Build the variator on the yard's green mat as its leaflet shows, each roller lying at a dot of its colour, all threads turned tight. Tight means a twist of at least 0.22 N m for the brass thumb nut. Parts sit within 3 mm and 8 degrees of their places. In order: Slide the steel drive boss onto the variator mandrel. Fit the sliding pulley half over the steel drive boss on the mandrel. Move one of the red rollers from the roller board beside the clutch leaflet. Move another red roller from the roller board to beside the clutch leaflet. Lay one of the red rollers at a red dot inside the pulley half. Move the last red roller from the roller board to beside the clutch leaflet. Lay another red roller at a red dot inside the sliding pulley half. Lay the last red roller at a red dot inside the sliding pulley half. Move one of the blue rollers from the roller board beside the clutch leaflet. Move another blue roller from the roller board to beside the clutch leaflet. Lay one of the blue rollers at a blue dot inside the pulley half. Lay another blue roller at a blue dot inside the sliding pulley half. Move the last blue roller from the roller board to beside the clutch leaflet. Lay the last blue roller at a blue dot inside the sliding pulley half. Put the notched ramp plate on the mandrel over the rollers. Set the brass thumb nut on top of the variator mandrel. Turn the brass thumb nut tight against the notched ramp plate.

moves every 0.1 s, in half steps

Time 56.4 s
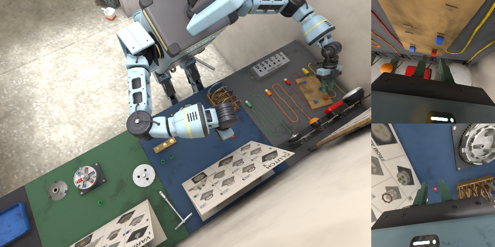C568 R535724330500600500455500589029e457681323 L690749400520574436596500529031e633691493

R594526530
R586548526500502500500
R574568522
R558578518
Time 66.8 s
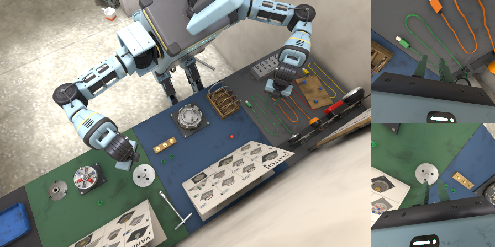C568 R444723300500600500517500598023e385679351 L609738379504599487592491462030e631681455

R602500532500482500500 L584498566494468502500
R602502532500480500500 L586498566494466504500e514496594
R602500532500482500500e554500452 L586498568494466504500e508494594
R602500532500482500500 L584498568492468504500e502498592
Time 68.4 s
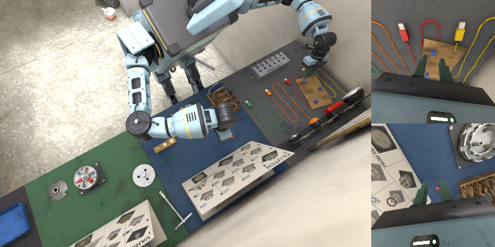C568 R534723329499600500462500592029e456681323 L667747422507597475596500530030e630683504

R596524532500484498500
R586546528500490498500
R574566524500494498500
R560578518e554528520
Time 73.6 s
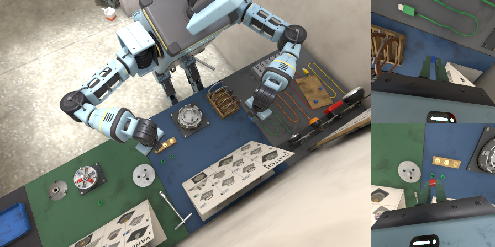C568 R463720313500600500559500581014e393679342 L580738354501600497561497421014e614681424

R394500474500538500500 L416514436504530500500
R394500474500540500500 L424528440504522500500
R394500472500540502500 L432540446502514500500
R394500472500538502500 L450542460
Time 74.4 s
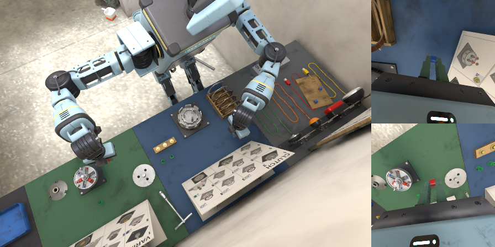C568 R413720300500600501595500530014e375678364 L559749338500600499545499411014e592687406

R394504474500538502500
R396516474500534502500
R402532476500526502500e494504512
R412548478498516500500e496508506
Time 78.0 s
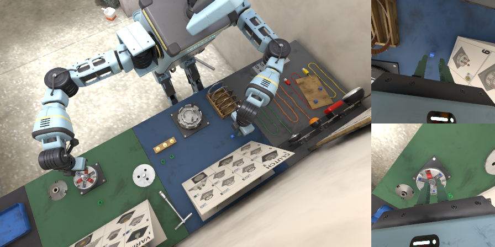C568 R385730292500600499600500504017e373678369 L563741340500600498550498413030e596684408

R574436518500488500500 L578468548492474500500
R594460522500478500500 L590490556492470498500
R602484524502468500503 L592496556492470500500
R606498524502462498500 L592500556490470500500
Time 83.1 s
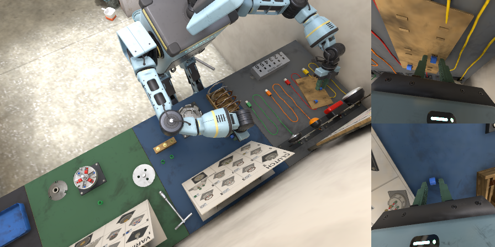C568 R558758339500600500455500589029e482697331 L688756409512591459595501530026e633689488

hold
hold
hold
hold
R500476500 L498476512
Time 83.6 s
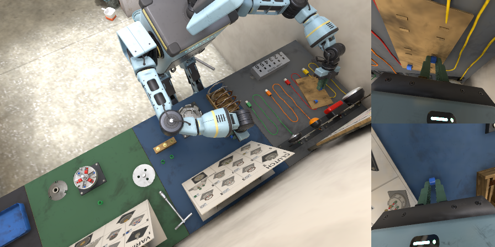C568 R558758339500600500455500589014e482697331 L688756409512591459595501530014e633689488

R500448500 L492450522500500498500
R500420500 L478426526502504498500
R496404500 L460420520504510498500
R486400494 L436440492508518494500
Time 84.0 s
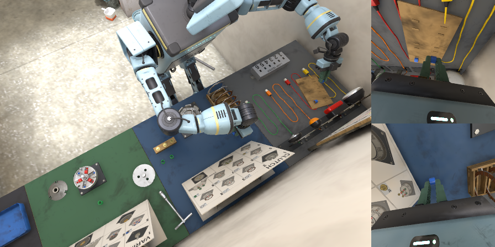C568 R558745339500600500455500589014e482689330 L684744413512591460596499528014e632684497

R472402490502502502500 L416466464512524492500
R450414482502506502500 L408488448512528492500
R432428476502510500500 L406498444512530492500
R416456472500520500500 L406500444512530492500
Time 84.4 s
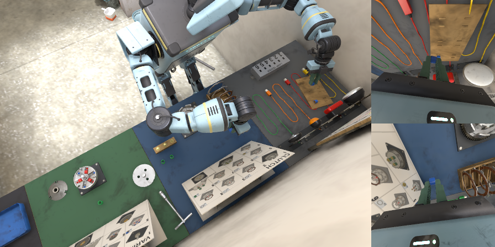C568 R548722335500600500459500591014e472680326 L663738403510593466599491506014e633683494

R406482468500530500500 L408500444512530494500e508494450
R400494464502536500500 L408500442512530494500
R398500464502538502500 L408500442512530494500
R400500466500538502500 L408502444512530496500
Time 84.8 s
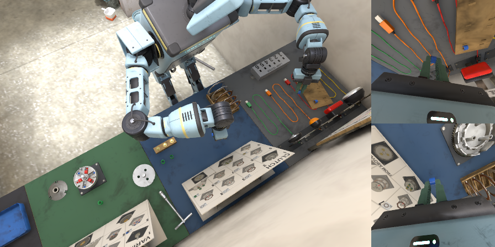C568 R526720327501600500484500599014e451680322 L643738390508596473597487482014e634683481

R400500466500538502500 L408502444512530496500
R400500466500536500500e402496512 L408500444512530496500e494492416
R398500464500536500500e400494518 L408500442512532496500
R398500464500536500500e406496524 L408500442510532496500
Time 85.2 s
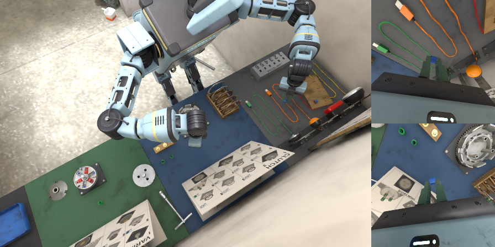C568 R504720320501600500512500599014e428680325 L623738377506598480590486458014e633682463

R400500466500536502500 L408502444510530498500
R400498466500538502500 L410500444510530498500
R398500466502538500500 L410500444510530498500
R398500466500536500500 L408500444510530498500
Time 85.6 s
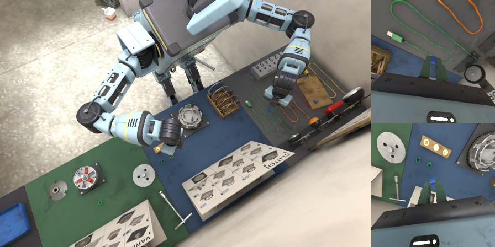C568 R481720312501600501540499592014e408680332 L602738365503599487577489437014e627681443

R398500466500536502500 L406500444510532500500
R400500466500536502500 L408500444510532500500
R400500466500536500500 L408502444510530500500
R400500466500538500500 L408506444508530500500e428496418
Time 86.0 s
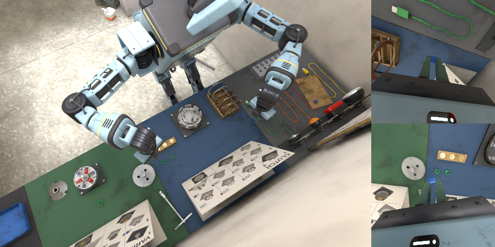C568 R459720304500600501564499577014e394680342 L582739352501600495560495420014e614682423

R398500466500538500500 L410512444508528502500
R398500466500536502500 L418526448504520502500
R400500466500536502500 L426540456502514500500
R400500466498538500500 L446540470
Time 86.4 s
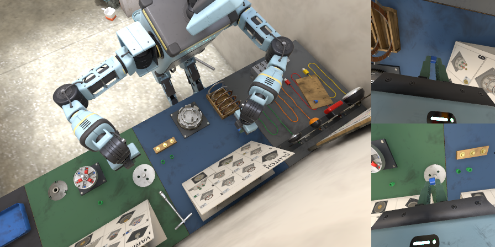C568 R437720297500600501583499555014e385679351 L564744340500600499546500411014e597684409

R398500466498538500500 L466532480500502500500
R398500466500536502500 L484518490
R402500466500536502500
R400502466500536502500
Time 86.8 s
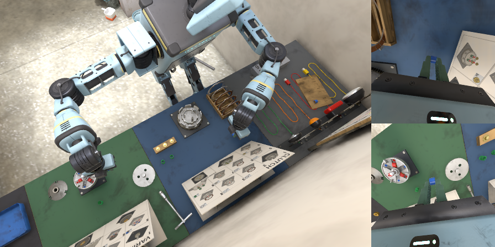C568 R417720290501600501595499533014e381678356 L559749337500600499545500411014e592687406

R402506468498534502500
R402518468498530500500
R408532470500524500500
R418548474500514502500
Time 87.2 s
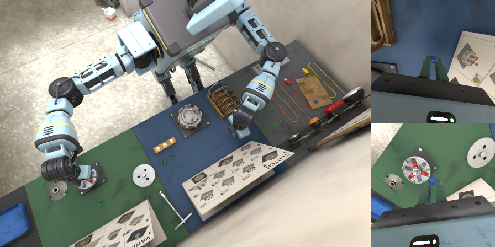C568 R393724282501600501600499506014e381678356 L559749338500600499545499411014e593687406

R430556476498506502500
R452548482498502502500
R472534490
R486516494
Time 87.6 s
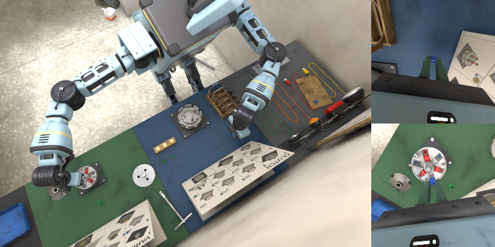C568 R381734277500600500600500503014e382679354 L559749337500600499545500411014e593687406

R496504498
hold
hold
hold
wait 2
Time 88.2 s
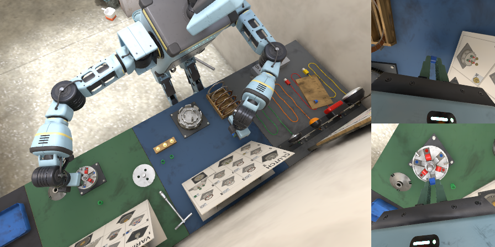C568 R380734277500600500600500503014e382679354 L559749337500600499545500411014e593687406

R500520500 L500516500
R500538500 L500534500
R500538498 L500540498
R500530498 L500534498
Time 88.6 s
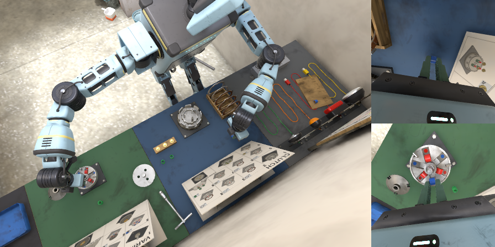C568 R380741277500600500600500503014e383680354 L559754337500600500545500411014e592690406

R500526500 L500526500
R500522500 L500516500
R500522500 L500508500
R500520500500500500510 L500504500502500500516
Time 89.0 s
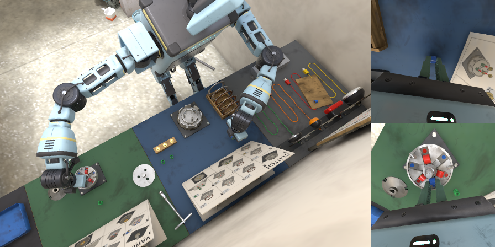C568 R380746277500600500600500503014e383681353 L559758337500600499545500411014e591692406

R500512500500500500503
hold
hold
hold
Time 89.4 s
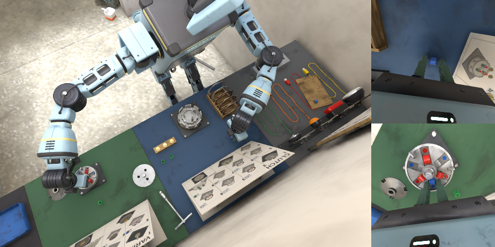C568 R381747277500600500600500503017e383681353 L559759337500600500545500411030e591692406

hold
hold
R498476500 L500476500
R500448502 L502448500
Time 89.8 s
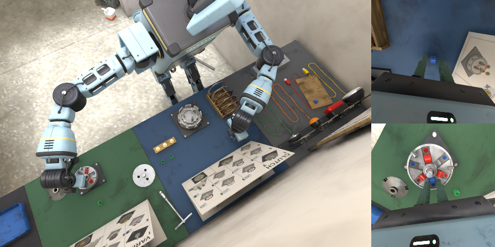C568 R380746277500600500600500503017e383681353 L559757337500600500545500411030e591691406

R514424506 L510424506498496500500
R532414510500498500500 L524418514496490500500
R554420516500494500500 L552438528492480498500
R576438524500488500500 L576468540488472498500
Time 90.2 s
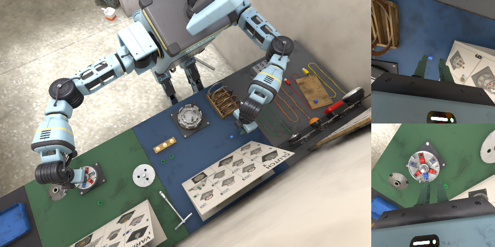C568 R389726280500600499600500507017e381678356 L567740342501600495555495416030e599683410

R594462528500476500500 L590488548486468498500
R600486532502468500503 L590496548484466500500
R604498534502464498500 L590500548484466500500
R604500532500462498500 L590502548486468502500
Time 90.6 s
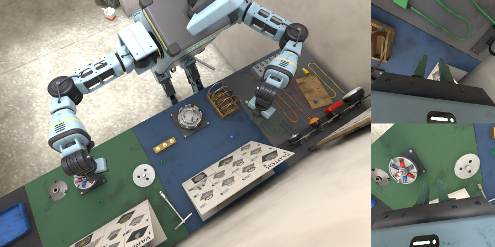C568 R408723287500600500596500528020e380677358 L585739352504599485572487432030e617682427

R604502532500460498500 L590502548486468502500
R606502534502460498500 L592502548484466502500e550500590
R606500534502462500500 L592502548482466504500
R606500534500462500503 L590500548484468506500
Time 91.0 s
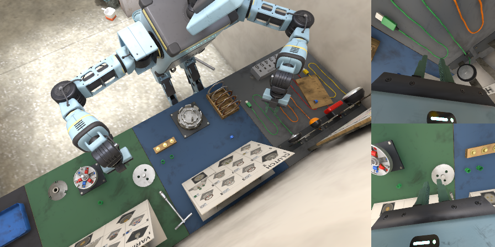C568 R435723295500600499581501558020e383678353 L607740364508596473589481458030e629683447

R606502534500462498500 L590502548484468506500
R604500534502462498500 L590500548482468506500
R606500534502462500500e546510452 L592500550482468508500
R604500532500462500500 L592500548482468508500
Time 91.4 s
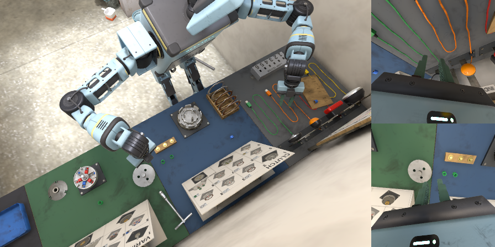C568 R458723303500600500561500579023e392681344 L628740375511592463597482484030e634685468

R604498532500462498500 L592500548482468508500e504500580
R604502536500462500503 L590500548482470510500e500498578
R606502534500462500500 L590500548482470512500e496502576
R606502534502462500500 L592502550482470512500e494502568
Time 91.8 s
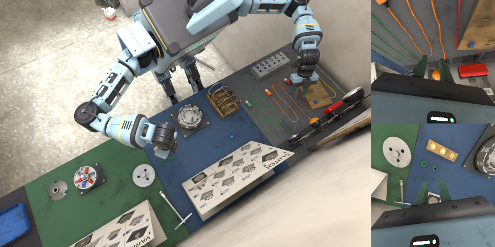C568 R481723311500600500535500594026e406684333 L648740386514587453599489509030e634686486

R604500534500462500500 L592502546482472512500e492502560
R602500536500462500500 L590508540482474510500e492504546
R604498536500462498500 L588522528486480508500e496506520
R606500534500462498503 L582536514492486506500
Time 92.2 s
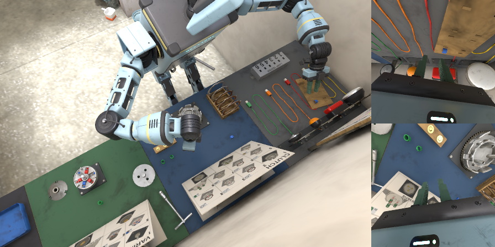C568 R504723319500600500506500600026e427686325 L668743395517582446596498528030e633686495

R606502532500462500500e600500482 L562536502496494504500
R604500534500462500500e598482488 L540528496
R604500536500462498500e598476494 L520516496
R602502534500464498500
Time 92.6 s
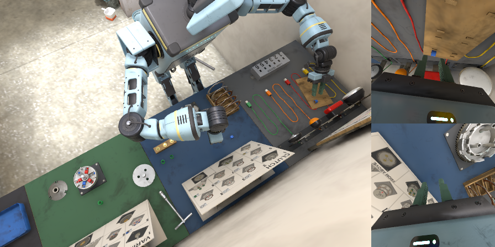C568 R527723326500600500477500597029e449683322 L675748394517582445596500529030e633689492

R600508534500466500500
R600522534500468500500
R590546530500474498500
R576566526500484498500
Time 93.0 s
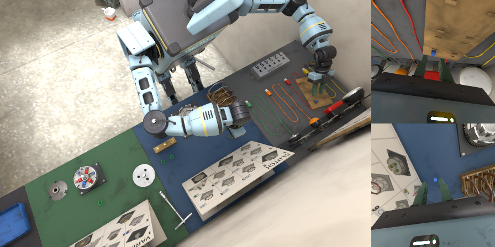C568 R548730334500600500456500590029e470685325 L675748394517582445596500529030e633688492

R562576520
R548578516
R534562510498500500500
R520540506
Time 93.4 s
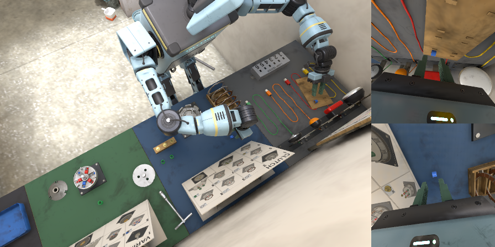C568 R558745337500600500455500589029e481692330 L675748394517582445596500529030e633689492

R508518502
R500506500
hold
R500500500
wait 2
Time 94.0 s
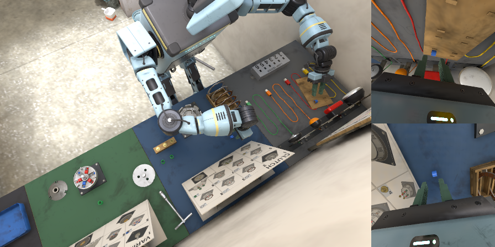C568 R558746337500600500455500589029e482694331 L675748394517582445596500529030e633688492

hold
R498518502 L502514492500498500500
R496534504 L506526484
R496542504 L508530482
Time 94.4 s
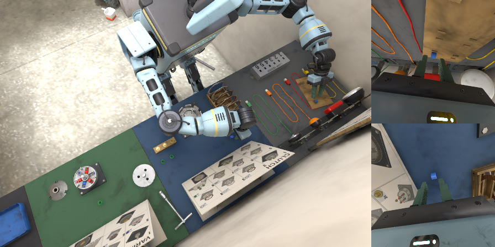C568 R558751338500600500455500589029e482695331 L676752392517582445595500530030e633690489

R496540504 L508528482
R498532504 L504522486
R498524502 L502518490
R500512500 L502510494500498502500
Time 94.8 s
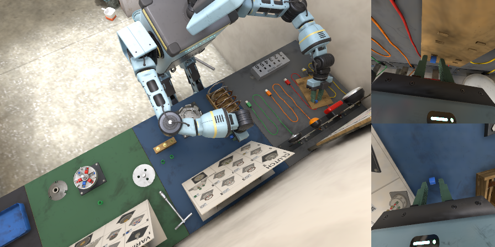C568 R557757338500600500455500589029e481699332 L677756389518582445595499530030e633692485

hold
hold
R500500500502502498471 L500498500500500498470
hold
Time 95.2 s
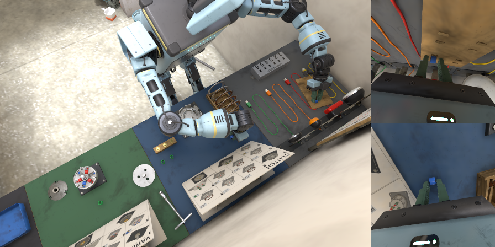C568 R558758338501600500456500590014e481699332 L677756389518582445595500531017e633692484

R500500500500500500500 L500500500
hold
R500500500
hold
hold
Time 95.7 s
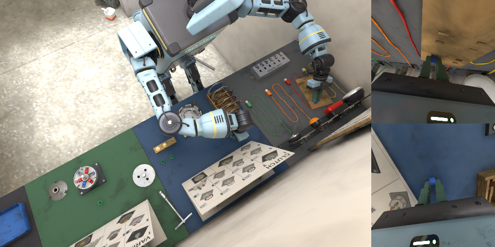C568 R558758338501600500456500590014e481699332 L677756389518582445595500531014e633692485

R500476500 L496480514
R500448500 L490458528
R500420500 L478436536502504498500
R496404498 L460430534506510496500
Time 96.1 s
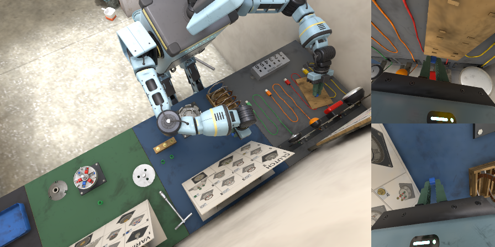C568 R558745338501600500455500590014e481695330 L674746395518582446596498528014e633689492

R486398494 L438444508512518494500
R470400490 L416466480518524490500
R448414484 L408486460520528488500
R430430478 L408496452520530488500e508494450
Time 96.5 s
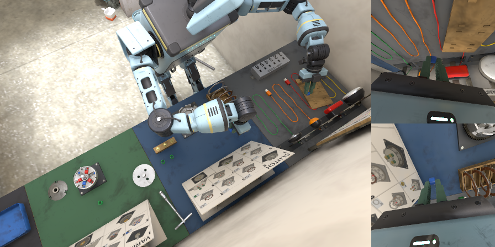C568 R551726336501600500456501590014e475684327 L658740391515587453599489512014e633686491

R414458474e416466476 L406500450520532490500e508492438
R402482472502498500500e402468478 L408498450518532490500e504492430
R396494470e398486486 L408500450518532490500
R396500470502498502500e396500492 L408500452518532492500
